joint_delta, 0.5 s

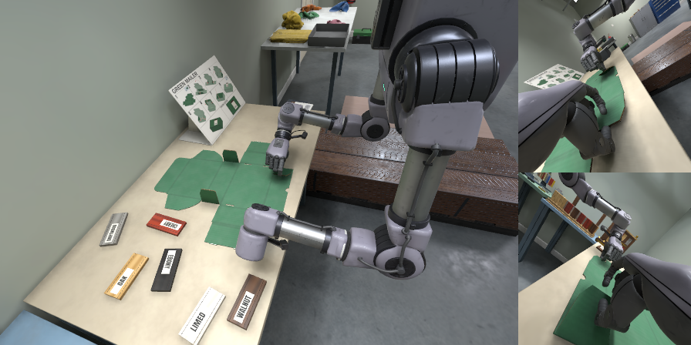R joints -6 -5 106 56 -92 -82, 351 -53 28, 5 41 -91, 4 91 41, 11, tips 16 28 108, 23 65 109, 5 44 74, -11 40 66, -27 38 60. L joints -8 15 106 67 -82 -78, 356 177 6, 8 -29 -95, -15 94 -30, 11, tips 16 -29 108, 23 -65 109, 5 -44 74, -11 -40 66, -27 -38 60. Torso joints 494. Base. Camera 199 642 714, 23 -69 -68, -97 -25 -7

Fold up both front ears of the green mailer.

R507489466490505472501t500499500i500500500m500500500r500500499l500500500 L500501500501500500499t499500500i500500500m500500500r500500500l500500499 B500500500
